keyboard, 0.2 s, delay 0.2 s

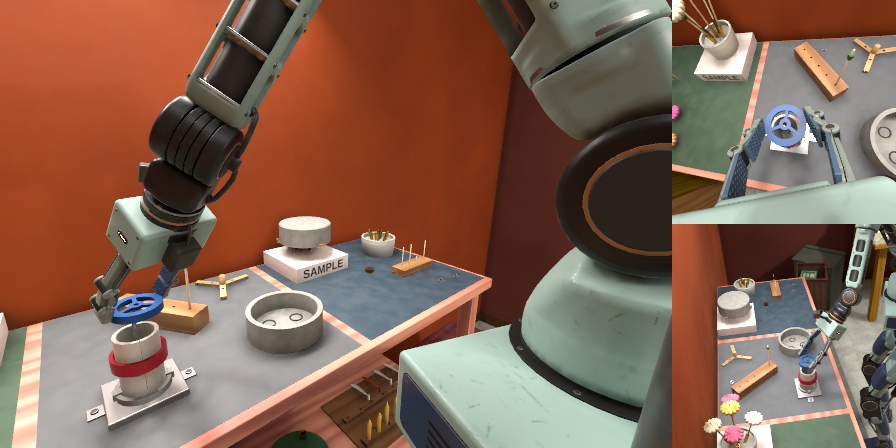R -288 223 425, -54 78 32, 51 -1 86, 68. Base. Camera 389, 0 26 97, 100 -1 0

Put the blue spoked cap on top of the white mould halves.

> x6
